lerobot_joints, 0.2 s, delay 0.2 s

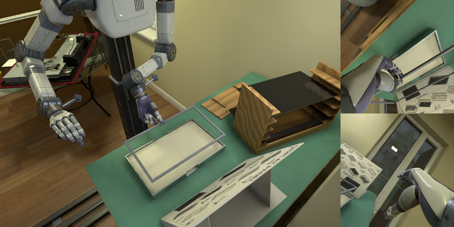R joints -42 34 20 111 10 19 28, 418 -421 226, 82 7 -57, 57 5 82, 96, tips 15 -12 123, 21 106 124, 4 106 125, -13 107 122, -28 104 102. L joints 7 -7 -63 88 -35 -78 -116, 435 -107 117, 98 -2 -18, 18 -1 98, 0, tips 15 -39 124, 24 -52 125, 6 -53 125, -10 -43 56, -22 -42 51. Torso joints 935. Base. Camera 993 -454 763, -60 43 -68, 62 79 -5
{"right_j1.pos": -42.3, "right_j2.pos": 33.7, "right_j3.pos": 19.8, "right_j4.pos": 110.6, "right_j5.pos": 10.2, "right_j6.pos": 18.7, "right_j7.pos": 28.1, "right_grip.pos": 100, "right_thumb_x.pos": 15.0, "right_thumb_y.pos": -12.1, "right_thumb_z.pos": 123.1, "right_index_x.pos": 21.1, "right_index_y.pos": 105.7, "right_index_z.pos": 124.2, "right_middle_x.pos": 4.0, "right_middle_y.pos": 106.4, "right_middle_z.pos": 125.3, "right_ring_x.pos": -12.5, "right_ring_y.pos": 106.7, "right_ring_z.pos": 121.6, "right_little_x.pos": -28.1, "right_little_y.pos": 104.4, "right_little_z.pos": 102.2, "left_j1.pos": 6.7, "left_j2.pos": -6.8, "left_j3.pos": -63.0, "left_j4.pos": 88.3, "left_j5.pos": -35.0, "left_j6.pos": -77.7, "left_j7.pos": -115.9, "left_grip.pos": 0, "left_thumb_x.pos": 15.3, "left_thumb_y.pos": -39.2, "left_thumb_z.pos": 123.5, "left_index_x.pos": 24.1, "left_index_y.pos": -52.3, "left_index_z.pos": 125.2, "left_middle_x.pos": 5.6, "left_middle_y.pos": -52.6, "left_middle_z.pos": 124.7, "left_ring_x.pos": -10.0, "left_ring_y.pos": -43.0, "left_ring_z.pos": 55.7, "left_little_x.pos": -21.8, "left_little_y.pos": -41.6, "left_little_z.pos": 51.3, "t1.pos": 935.4, "forward.pos": 0.0, "left.pos": 0.0, "turn_left.pos": 0.0}

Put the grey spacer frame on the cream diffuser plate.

{"right_j1.pos": -42.3, "right_j2.pos": 33.8, "right_j3.pos": 19.8, "right_j4.pos": 110.4, "right_j5.pos": 10.2, "right_j6.pos": 18.8, "right_j7.pos": 28.1, "right_grip.pos": 100, "right_thumb_x.pos": 14.9, "right_thumb_y.pos": -12.0, "right_thumb_z.pos": 123.1, "right_index_x.pos": 21.1, "right_index_y.pos": 105.6, "right_index_z.pos": 124.3, "right_middle_x.pos": 3.9, "right_middle_y.pos": 106.3, "right_middle_z.pos": 125.3, "right_ring_x.pos": -12.6, "right_ring_y.pos": 106.7, "right_ring_z.pos": 121.6, "right_little_x.pos": -28.1, "right_little_y.pos": 104.3, "right_little_z.pos": 102.2, "left_j1.pos": 9.1, "left_j2.pos": -7.1, "left_j3.pos": -64.3, "left_j4.pos": 87.2, "left_j5.pos": -32.1, "left_j6.pos": -78.4, "left_j7.pos": -115.5, "left_grip.pos": 0, "left_thumb_x.pos": 21.4, "left_thumb_y.pos": -78.9, "left_thumb_z.pos": 99.1, "left_index_x.pos": 18.1, "left_index_y.pos": -29.3, "left_index_z.pos": 112.2, "left_middle_x.pos": 4.3, "left_middle_y.pos": -32.5, "left_middle_z.pos": 112.4, "left_ring_x.pos": -10.2, "left_ring_y.pos": -42.8, "left_ring_z.pos": 55.7, "left_little_x.pos": -21.3, "left_little_y.pos": -41.1, "left_little_z.pos": 51.7, "t1.pos": 935.6, "forward.pos": 0.0, "left.pos": 0.1, "turn_left.pos": 0.0}
